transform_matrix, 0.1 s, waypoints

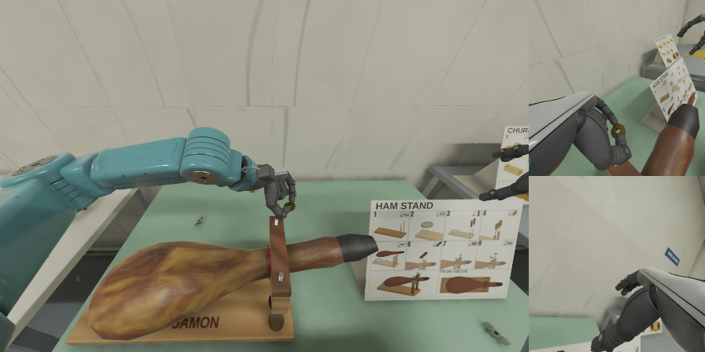R 566 -378 386, 63 11 -77, 74 -37 56, 90, tips 15 -6 124, 21 99 125, 4 99 125. L 439 32 310, -11 -51 -85, -98 18 2, 10, tips 17 -29 107, 18 -64 108, 6 -44 65. Base. Head 14 37. Camera 153 21 614, 77 19 -60, 24 -97 0
right matrix: 0.223 0.744 0.630 0.566 0.922 -0.371 0.112 -0.378 0.317 0.555 -0.769 0.386; gripper: 0.090; thumb: 0.015 -0.006 0.124; index: 0.021 0.099 0.125; middle: 0.004 0.099 0.125
left matrix: -0.143 -0.983 -0.111 0.439 -0.843 0.180 -0.507 0.032 0.519 0.021 -0.855 0.310; gripper: 0.010; thumb: 0.017 -0.029 0.107; index: 0.018 -0.064 0.108; middle: 0.006 -0.044 0.065
base: 0.000 0.000 0.000
head: 0.244 0.650

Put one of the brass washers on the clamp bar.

right matrix: 0.213 0.746 0.631 0.566 0.926 -0.359 0.113 -0.378 0.311 0.560 -0.768 0.386; gripper: 0.091; index: 0.022 0.099 0.125
left matrix: -0.206 -0.973 -0.101 0.426 -0.896 0.229 -0.381 0.047 0.394 0.012 -0.919 0.309; gripper: 0.000; thumb: 0.017 -0.032 0.105; index: 0.018 -0.059 0.107; middle: 0.006 -0.044 0.066
head: 0.241 0.650
